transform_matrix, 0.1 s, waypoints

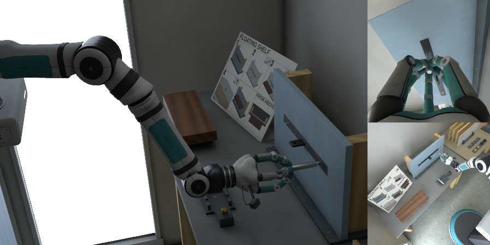R 845 -208 171, 100 -2 -4, 1 95 -31, 9, tips 0 -13 145, 13 -5 145, 7 11 145, -7 9 144, -11 -3 144. Base. Camera 401 -1422 1002, 13 88 -46, 98 -19 -9
matrix: -0.041 0.008 0.999 0.845 -0.305 0.952 -0.020 -0.208 -0.952 -0.305 -0.036 0.171; gripper: 0.009; thumb: 0.000 -0.013 0.145; index: 0.013 -0.005 0.145; middle: 0.007 0.011 0.145; ring: -0.007 0.009 0.144; little: -0.011 -0.003 0.144
base: 0.000 0.000 0.000

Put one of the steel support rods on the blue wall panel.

matrix: -0.034 0.006 0.999 0.847 -0.305 0.952 -0.016 -0.208 -0.952 -0.305 -0.031 0.171; gripper: 0.014; thumb: 0.000 0.009 0.129; index: -0.019 0.006 0.119; middle: -0.009 -0.016 0.121; ring: 0.011 -0.015 0.119; little: 0.015 0.004 0.124
